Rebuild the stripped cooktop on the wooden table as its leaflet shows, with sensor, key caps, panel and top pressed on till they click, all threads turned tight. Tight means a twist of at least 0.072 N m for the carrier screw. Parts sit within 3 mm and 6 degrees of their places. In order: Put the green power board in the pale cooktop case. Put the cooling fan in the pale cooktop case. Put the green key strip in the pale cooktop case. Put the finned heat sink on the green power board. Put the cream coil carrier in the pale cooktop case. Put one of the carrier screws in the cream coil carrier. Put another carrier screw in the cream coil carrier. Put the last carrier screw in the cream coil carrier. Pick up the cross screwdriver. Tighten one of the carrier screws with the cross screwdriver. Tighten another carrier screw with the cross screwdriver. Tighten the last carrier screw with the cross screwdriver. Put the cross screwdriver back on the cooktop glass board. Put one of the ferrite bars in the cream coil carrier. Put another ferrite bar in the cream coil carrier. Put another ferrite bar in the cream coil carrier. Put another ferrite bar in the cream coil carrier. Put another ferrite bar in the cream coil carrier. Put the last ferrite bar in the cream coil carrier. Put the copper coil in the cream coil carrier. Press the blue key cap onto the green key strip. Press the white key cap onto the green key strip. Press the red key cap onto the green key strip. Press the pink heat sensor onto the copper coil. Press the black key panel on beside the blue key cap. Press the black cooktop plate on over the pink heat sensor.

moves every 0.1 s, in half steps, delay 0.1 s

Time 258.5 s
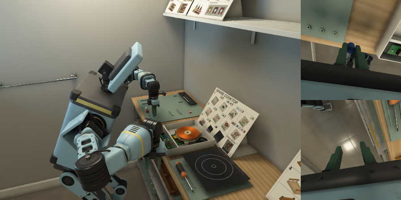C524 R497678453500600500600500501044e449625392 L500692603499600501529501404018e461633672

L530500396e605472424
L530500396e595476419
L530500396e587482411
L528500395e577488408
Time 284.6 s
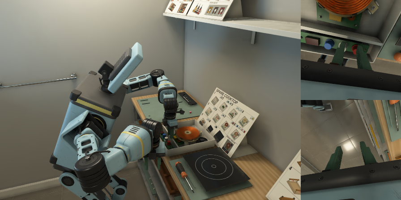C524 R497678453500600500600500501044e449626392 L524694542501600501529500404028e508625614

L543500595
L543500593
L543502595
L545500593
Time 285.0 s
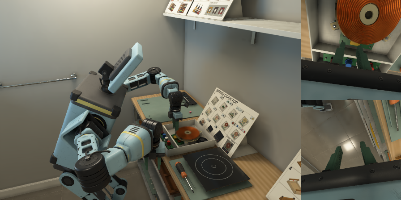C524 R497678453500600500600500501044e449626392 L534694563500600500528500404028e502626631

L545500595e471500550
L543500595
L543498593
L543500593
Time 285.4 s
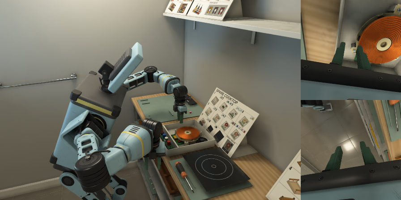C524 R497678453500600500600500501044e449626392 L543694584500600500528500404028e496627642

L545500593
L545502595e483506523
L543502595e487504517
L543500593e489506513
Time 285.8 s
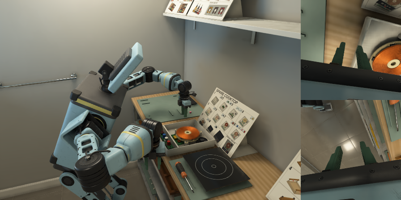C524 R497678453500600500600500501044e449626392 L553694605500600500528500404028e491630649

L543500593e496510508
L545500595e500508502
L543500595e506510496
L543500593e513510489
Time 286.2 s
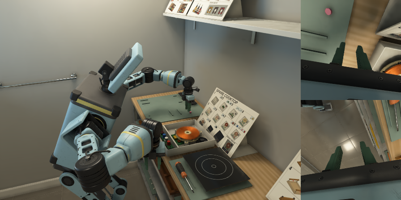C524 R497678453500600500600500501044e449626392 L563694626500600500528500404028e490632651

L539508586e517512483
L534520574e523516477
L525532554
L515540525
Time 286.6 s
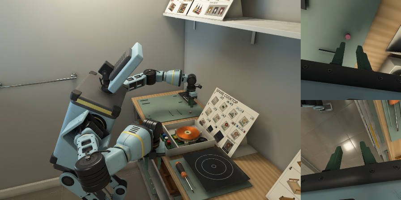C524 R497678453500600500600500501044e449626392 L571696644500600500528500404028e493634648

L506534506502498500500
L502516500
hold
hold
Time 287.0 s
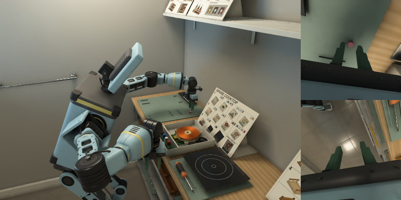C524 R497678453500600500600500501044e449626392 L572702646500600500529500404028e495638645

hold
L494514498500502500500
L490530495
L494534496
L498528498
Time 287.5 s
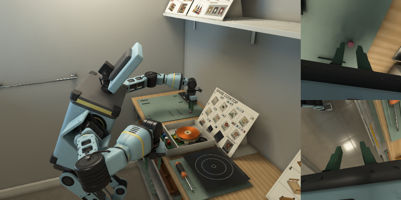C524 R497678453500600500600500501044e449626392 L571705645500600501528501404028e494639647

L500516500
hold
L500500500
hold
L500502500500500500472
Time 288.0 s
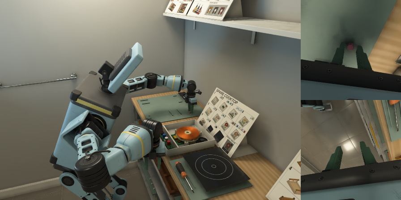C524 R497678453500600500600500501044e449626392 L570709645500600500528500404028e494641647

hold
L500500500
hold
L500494500
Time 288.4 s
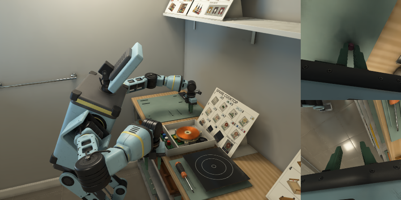C524 R497678453500600500600500501044e449626392 L570709645500600500528500404014e494641647

L500472500
L500448498
L497432484
L492430463e496460504
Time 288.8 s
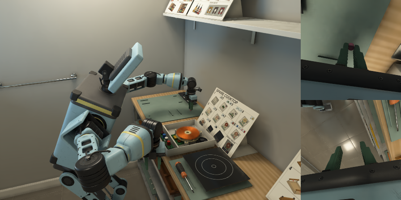C524 R497678453500600500600500501044e449626392 L570701645500600500528500404014e494639647

L486448437e496466504
L481474413e496480502
L480492401e500488496
L480498399e505490490
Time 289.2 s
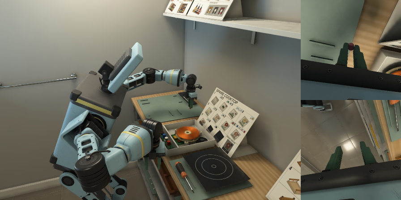C524 R497678453500600500600500501044e449626392 L567692629500600501528501404014e492632648

L478500399e509488484
L478500399
L480498401
L478502399
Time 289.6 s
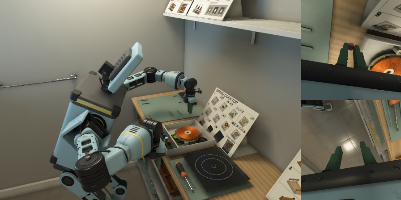C524 R497678453500600500600500501044e449626392 L562692607500600501528501404014e495630645

L478500399e522492463
L478500399e524490457
L480498399e525494453
L478500399e525492447
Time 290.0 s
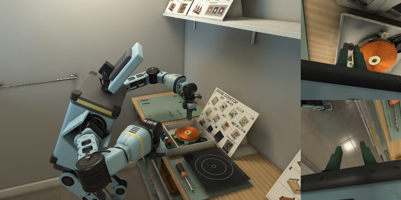C524 R497678453500600500600500501044e449626392 L557692584500600501528501404014e500628636

L480498401
L479504407
L486516433500498500500
L492522461
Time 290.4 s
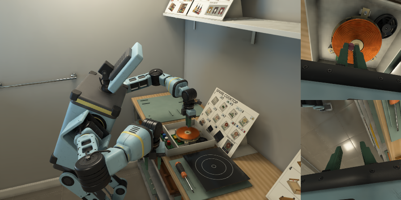C524 R497678453500600500600500501044e449626392 L553692563500600501528501404014e505627624

L497516486
hold
L500502500
hold
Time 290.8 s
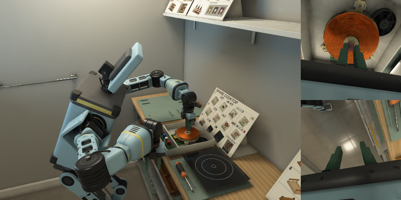C524 R497678453500600500600500501044e449626392 L552695560500600501529501404014e507629621

hold
hold
L500510500498500500500
L500518500
L500514500
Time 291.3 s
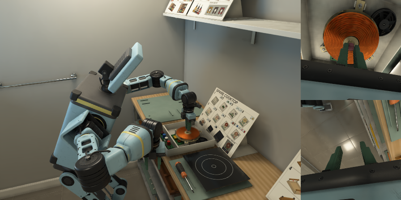C524 R497678453500600500600500501044e449626392 L552696560500600501529500404014e507630621

hold
hold
L498502500
hold
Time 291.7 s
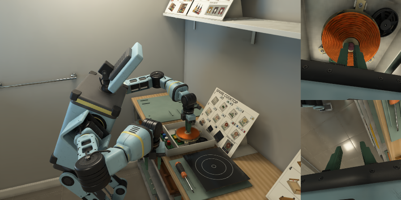C524 R497678453500600500600500501044e449626392 L552698560500600500529500404014e507631621

L500506500
L500512500
L500512500
L500510500
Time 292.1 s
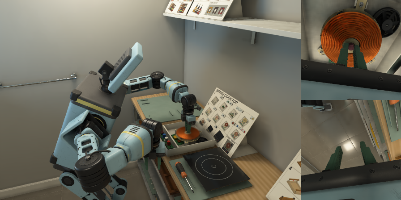C524 R497678453500600500600500501044e449626392 L552700560500600500529500404014e507632621

L500510500
L500512500
L500516500
L500520500
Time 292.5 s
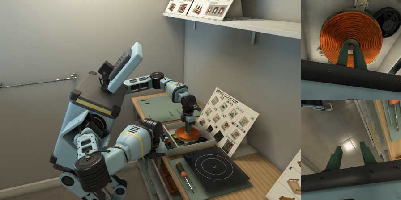C524 R497678453500600500600500501044e449626392 L552700560501600500529500404014e507632621

L500526500e502506496
L498528500
hold
hold
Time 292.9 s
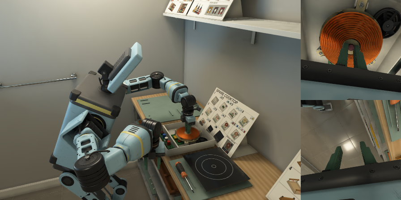C524 R497678453500600500600500501044e449626392 L552701560501600500529500404014e507632621

L498520500
L498512500
L498506500
L498500500
L498496500
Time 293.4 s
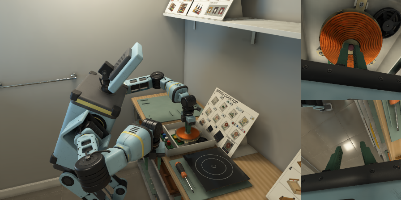C524 R497678453500600500600500501044e449626392 L552701560501600500529500404014e507632621

L498494500
hold
hold
L498496500502500502510
L498498500502500502506
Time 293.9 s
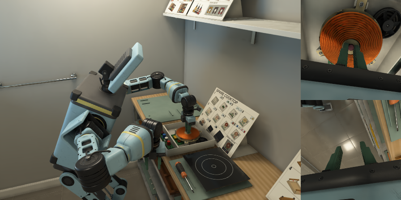C524 R497678453500600500600500501044e449626392 L552701560500600500529500404015e507632621

L500500500500500500500
L500498500
L500474504500502500500
L499450512500504500500
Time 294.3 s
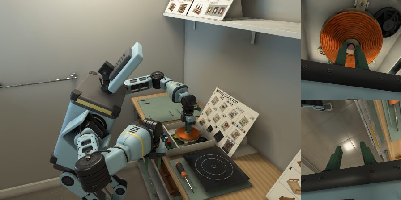C524 R497678453500600500600500501044e449626392 L552700560500600501529501404020e507632621

L493458548500514500500e482474541
L489480588500524500500
L488494607500528500500
L488498611500530500500
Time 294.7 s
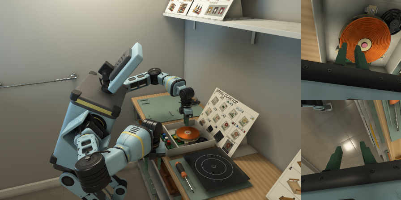C524 R497678453500600500600500501044e449626392 L550692573500600501516501401020e503627630

L486500609500532502500e451506579
L486502607500530502500e450504571
L486500607500530500500e446504567
L486498607502530500500e444504561
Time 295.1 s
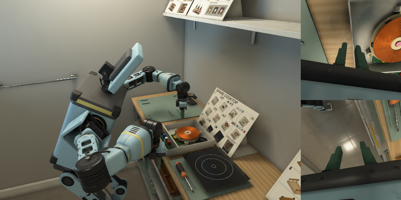C524 R497678453500600500600500501044e449626392 L547692598500600500493500400020e492629648

L486500609502530500500e447510555
L486504607500530500500e445512551
L486502609500530500500e443512547
L488496609502532500500e448508539
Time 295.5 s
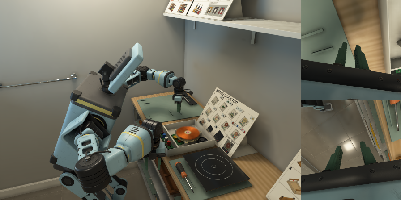C524 R497678453500600500600500501044e449626392 L544692622500600500470500405020e480631661

L486502607502530500500e452510533
L486500609500530500500e452510529
L488498607500530500500e461508524
L486500609502532500500
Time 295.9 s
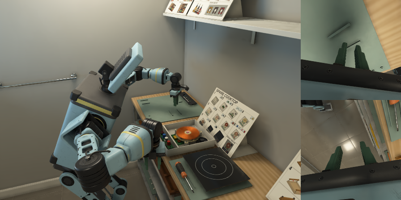C524 R497678453500600500600500501044e449626392 L541692646500600499448500414020e468633669

L486502609502532500500
L486500607502530500500
L486500609502530500500
L486500609500532500500
